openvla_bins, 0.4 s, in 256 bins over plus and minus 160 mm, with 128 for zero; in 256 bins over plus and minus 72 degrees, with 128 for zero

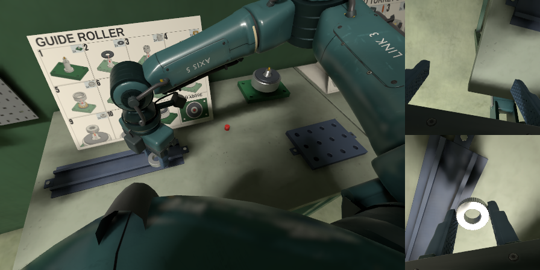R -112 54 463, 0 63 78, 81 45 -37, 41. L -417 137 300, 0 62 78, 96 -23 18, 110. Base. Head -17 52. Camera 466, 0 -62 -78

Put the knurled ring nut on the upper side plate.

180 80 151 128 123 121 72 128 128 128 128 128 128 255 128 128 128 128 128
